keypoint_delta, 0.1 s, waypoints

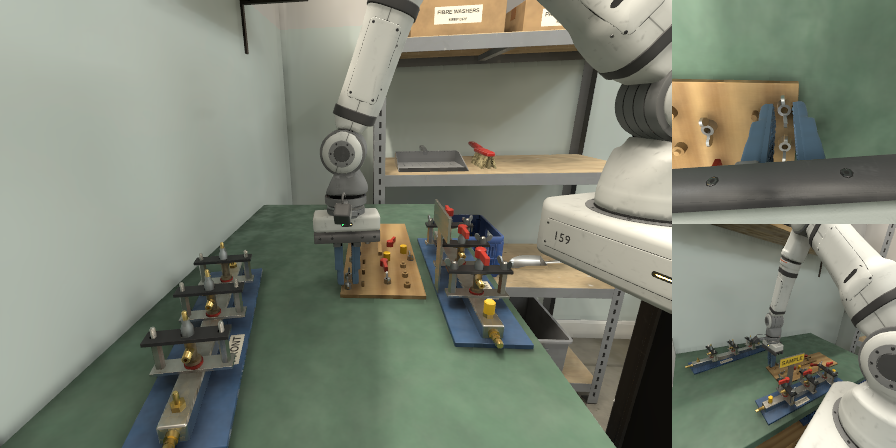R 13 289 575, 1 100 0, -100 1 -1, 15. Base. Camera 320, -1 31 95, 100 3 0

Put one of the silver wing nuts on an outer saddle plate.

R500500500484501499514501500 B499500500
